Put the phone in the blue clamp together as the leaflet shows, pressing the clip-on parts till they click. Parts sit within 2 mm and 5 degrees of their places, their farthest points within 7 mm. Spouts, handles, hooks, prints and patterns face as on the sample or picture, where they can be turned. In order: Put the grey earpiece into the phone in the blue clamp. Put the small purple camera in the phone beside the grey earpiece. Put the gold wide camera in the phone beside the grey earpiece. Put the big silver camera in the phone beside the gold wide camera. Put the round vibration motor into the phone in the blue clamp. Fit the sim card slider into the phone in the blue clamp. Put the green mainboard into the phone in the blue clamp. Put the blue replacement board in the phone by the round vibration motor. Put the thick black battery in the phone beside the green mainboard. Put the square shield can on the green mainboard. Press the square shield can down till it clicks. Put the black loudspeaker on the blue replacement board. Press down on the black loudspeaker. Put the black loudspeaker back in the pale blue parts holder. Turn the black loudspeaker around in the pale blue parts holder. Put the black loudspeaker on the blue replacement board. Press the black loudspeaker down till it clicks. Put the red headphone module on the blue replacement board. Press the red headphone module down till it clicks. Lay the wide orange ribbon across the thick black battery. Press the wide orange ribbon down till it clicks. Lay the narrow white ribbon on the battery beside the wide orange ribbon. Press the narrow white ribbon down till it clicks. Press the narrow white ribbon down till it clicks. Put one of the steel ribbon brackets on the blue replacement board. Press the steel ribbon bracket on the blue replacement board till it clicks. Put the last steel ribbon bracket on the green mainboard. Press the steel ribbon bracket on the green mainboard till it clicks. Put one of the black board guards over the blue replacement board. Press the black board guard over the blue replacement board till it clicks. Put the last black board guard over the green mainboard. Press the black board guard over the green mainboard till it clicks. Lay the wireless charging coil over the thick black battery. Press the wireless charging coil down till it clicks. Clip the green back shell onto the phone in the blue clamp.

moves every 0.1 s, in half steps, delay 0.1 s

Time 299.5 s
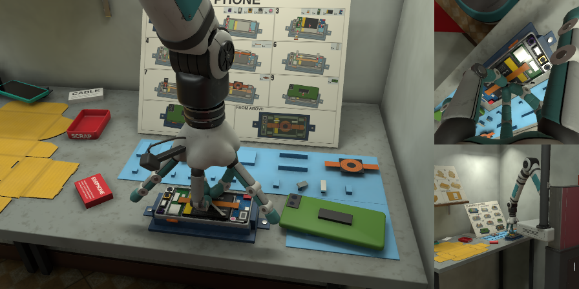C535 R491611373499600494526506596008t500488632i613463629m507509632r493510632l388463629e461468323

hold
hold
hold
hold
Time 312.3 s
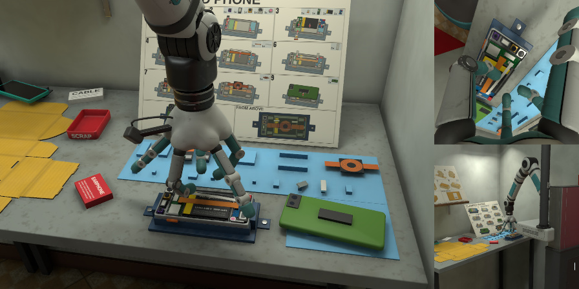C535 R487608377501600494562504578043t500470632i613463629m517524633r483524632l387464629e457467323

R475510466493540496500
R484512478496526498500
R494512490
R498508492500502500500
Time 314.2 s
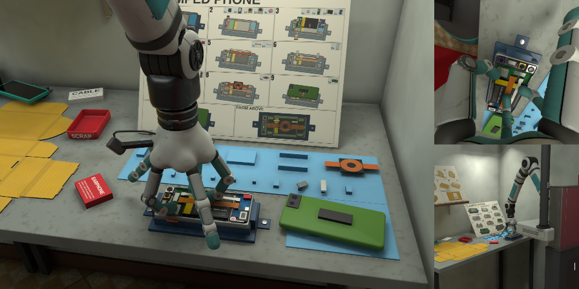C535 R482611371502600491577505564044t500470632i613463629m518524633r483524632l387464629e456466323

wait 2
R500498500
R502496501
R502488501
R504478502
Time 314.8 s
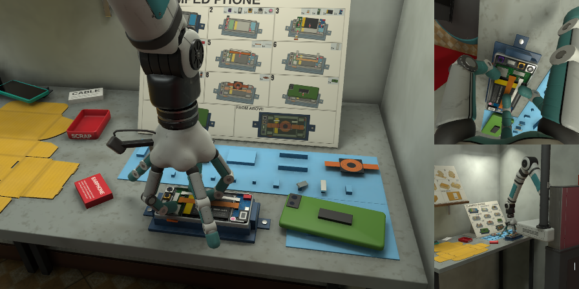C535 R483611371502600491577505564044t500470632i613463629m518524633r483524632l387464629e456466323

R513478509502500501500
R525484518504500500500
R539488525506500501500
R548488530508500502500
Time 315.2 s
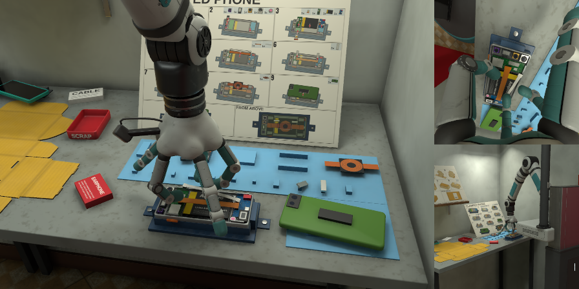C535 R486607375501600493577504564044t500470632i613463629m518524633r483524632l387464629e456465322

R551488532508500502500
R548488530509500500500
R537490524
R526492516504500500500
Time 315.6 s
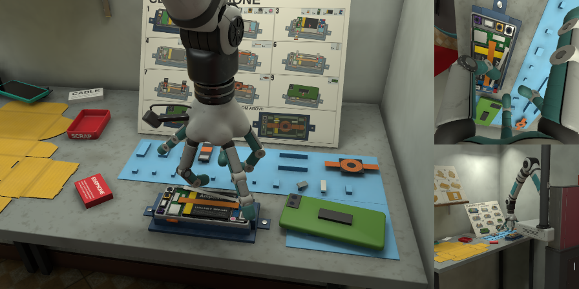C535 R496605382500600499577501564044t500470632i613463629m518524633r483524632l387464629e461468322

R512496507
hold
hold
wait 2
R489500508500484500500t500496503m503504503r497504503
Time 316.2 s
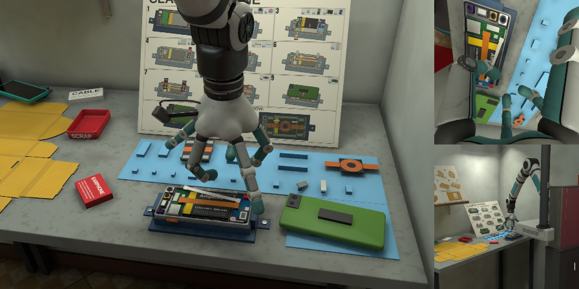C535 R499605383500600500577500564044t500470632i613463629m518524633r483524632l387464629e462468323

R478502516500464500500t500492507m505507507r495507507
R470504523500450500500t500491510m506509511r494509511
R468506526502444501500t500490511m507509511r494509511
R468506526502442501500t500492507m505507507r495507507
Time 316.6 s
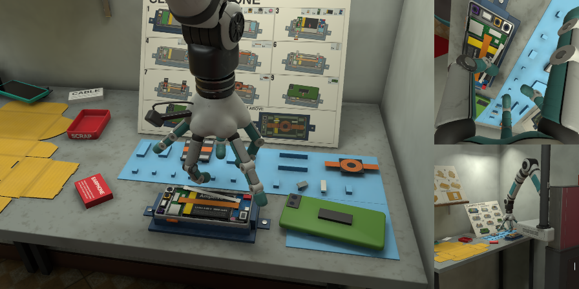C535 R494606387500600500556500583062t500461641i613463629m523532642r477532641l387464629e460470326

R470506523500448500500
R479506514500464500500
R488508505500482500500
R496506498t500499500
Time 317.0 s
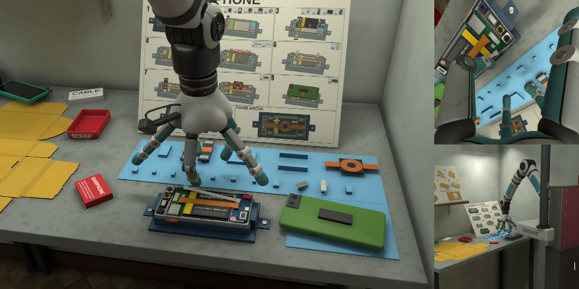C535 R489607392500600500527500596075t500455646i613463629m527537646r473537646l387464629e459471328

R498504495
R499502493502500501500
R499500493
R500498491500500500500
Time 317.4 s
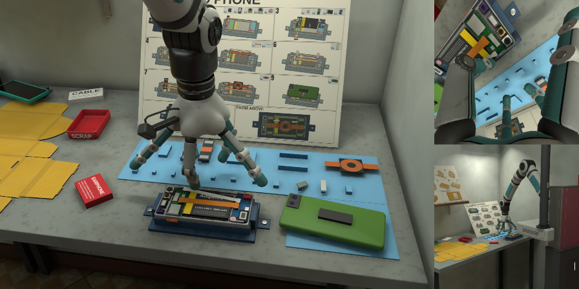C535 R488609391500600500525500597076t500454646i613463629m527537647r473537646l387464629e459471328

R500498491
hold
hold
hold
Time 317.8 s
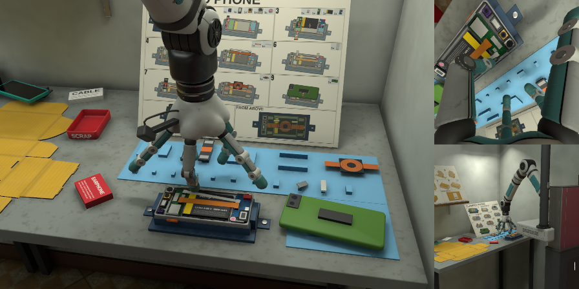C535 R488609390500600500525500597076t500454646i613463629m527537647r473537646l387464629e458471328

hold
hold
hold
R500498496
